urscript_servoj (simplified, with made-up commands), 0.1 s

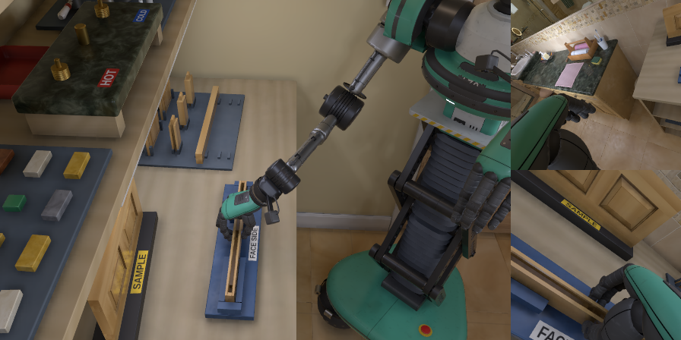R joints 33 12 -21 71 -13 -81 65, 595 -265 910, 2 -1 -100, 65 -76 2, 19, tips 15 28 124, 24 61 126, 6 62 125, -10 38 59, -21 39 54. L joints 77 45 -42 111 60 -107 47, 480 183 1290, 0 0 -100, -100 0 0, 96, tips 15 12 123, 21 -106 124, 4 -106 125, -13 -107 122, -28 -104 102. Torso joints 387. Base. Camera 1088 294 1836, -51 -51 -69, -70 71 0
right: servoj([0.5804, 0.2067, -0.3654, 1.2354, -0.2349, -1.4134, 1.1368])
right: rq_move(205)
right: set_thumb([0.015, 0.028, 0.124])
right: set_index([0.024, 0.061, 0.126])
right: set_middle([0.006, 0.062, 0.125])
right: set_ring([-0.010, 0.038, 0.059])
right: set_little([-0.021, 0.039, 0.054])
left: servoj([1.3389, 0.7811, -0.7363, 1.9361, 1.0432, -1.8627, 0.8153])
left: rq_move(0)
left: set_thumb([0.015, 0.012, 0.123])
left: set_index([0.021, -0.106, 0.124])
left: set_middle([0.004, -0.106, 0.125])
left: set_ring([-0.013, -0.107, 0.122])
left: set_little([-0.028, -0.104, 0.102])
set_torso([0.387])
set_base([0.000, 0.000, 0.0000])

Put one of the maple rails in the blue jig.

right: servoj([0.5811, 0.2151, -0.3562, 1.2827, -0.2274, -1.4539, 1.1152])
right: rq_move(185)
right: set_thumb([0.015, 0.023, 0.124])
right: set_index([0.024, 0.067, 0.126])
right: set_middle([0.006, 0.068, 0.125])
right: set_ring([-0.010, 0.038, 0.060])
right: set_little([-0.020, 0.039, 0.055])
left: servoj([1.3391, 0.7814, -0.7358, 1.9372, 1.0437, -1.8633, 0.8159])
set_base([0.000, 0.000, 0.0001])
